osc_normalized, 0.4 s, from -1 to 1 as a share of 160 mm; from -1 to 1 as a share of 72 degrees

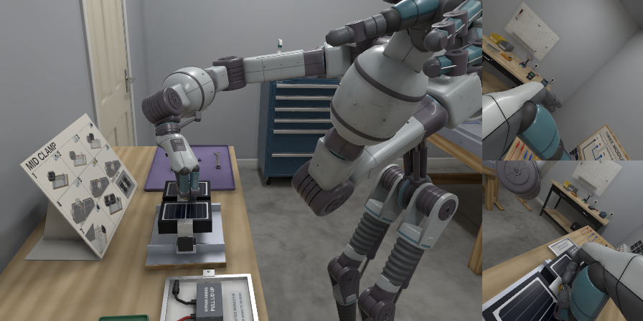R 737 6 133, 0 1 -100, -6 100 1, 5, tips 24 40 133, 27 77 135, 8 54 93. L 636 526 579, 97 7 -24, 7 -100 -1, 119, tips 21 14 152, 30 -130 154, 6 -130 154. Base. Camera 941 859 612, -36 -85 -39, -93 38 3

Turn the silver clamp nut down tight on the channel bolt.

[-0.009, 0.007, -0.001, 0.005, -0.002, 0.555, 0.92, 0.000, 0.000, 0.000, 0.000, 0.000, 0.000, 0.000, 0.000, 0.000, 0.000, 0.000, 0.000, 0.000, 0.000, 0.000, -1.00, 0.000, 0.000, 0.000, 0.000, 0.000, 0.000, 0.000, 0.000, 0.000, 0.000, 0.000, 0.000]
